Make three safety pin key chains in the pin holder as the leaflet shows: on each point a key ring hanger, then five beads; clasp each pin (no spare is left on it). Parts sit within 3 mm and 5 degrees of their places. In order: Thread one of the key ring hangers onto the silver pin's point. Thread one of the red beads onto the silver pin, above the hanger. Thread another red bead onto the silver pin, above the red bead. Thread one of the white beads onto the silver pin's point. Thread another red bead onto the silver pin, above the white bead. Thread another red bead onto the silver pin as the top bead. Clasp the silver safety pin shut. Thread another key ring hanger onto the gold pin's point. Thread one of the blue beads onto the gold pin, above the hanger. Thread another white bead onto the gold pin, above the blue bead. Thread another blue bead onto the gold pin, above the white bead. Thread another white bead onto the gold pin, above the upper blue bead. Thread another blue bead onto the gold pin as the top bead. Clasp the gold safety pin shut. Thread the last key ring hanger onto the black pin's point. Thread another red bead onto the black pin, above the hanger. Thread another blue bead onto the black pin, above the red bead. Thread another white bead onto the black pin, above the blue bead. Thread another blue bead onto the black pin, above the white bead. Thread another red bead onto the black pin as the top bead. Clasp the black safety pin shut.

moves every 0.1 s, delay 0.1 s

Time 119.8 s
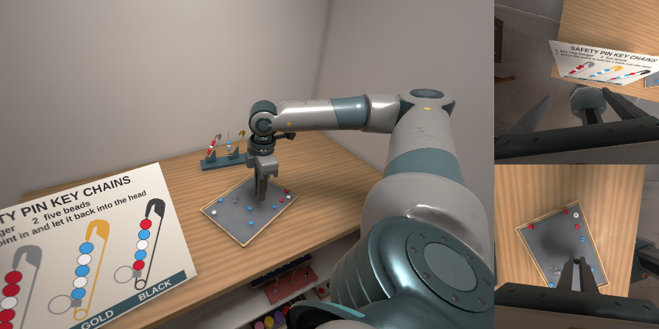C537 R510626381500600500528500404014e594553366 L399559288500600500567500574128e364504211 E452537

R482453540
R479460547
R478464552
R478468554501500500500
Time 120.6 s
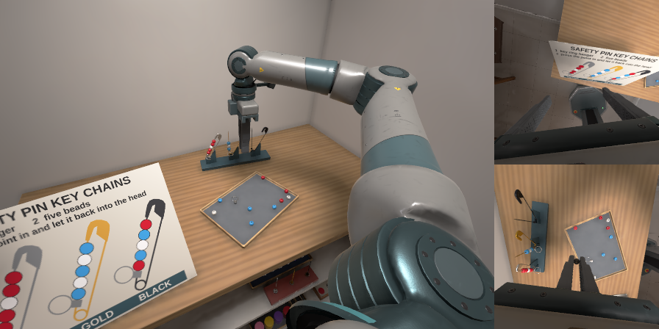C537 R496602414500600499528499404014e572542375 L399559288500600500567500574128e364504211 E452537

R475478558
R475482559
R475486559
R477494554
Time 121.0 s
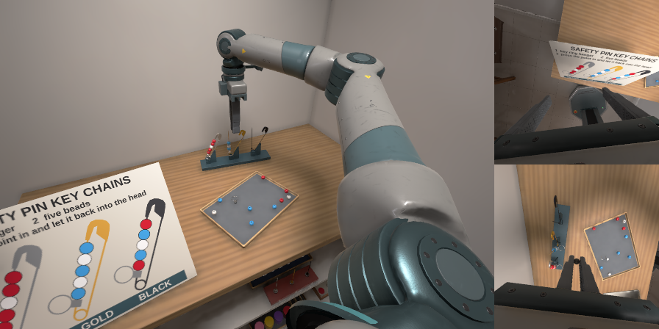C537 R489596430500600498528499404014e559538378 L399559288500600500567500574128e364504211 E452537

R481502546
R487510532
R493514518
R498512508
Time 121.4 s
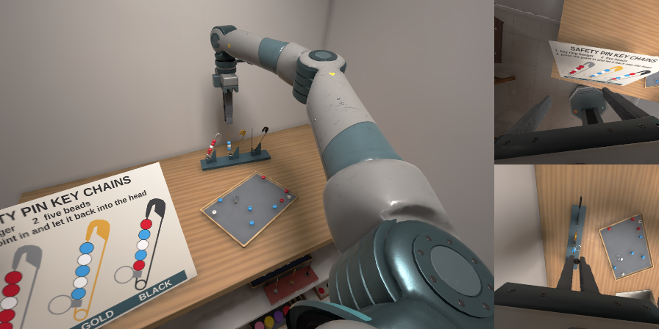C537 R483597445500600499528499404014e540537380 L399559288500600500567500574128e365504211 E452537

R500508502
hold
R500501499
hold
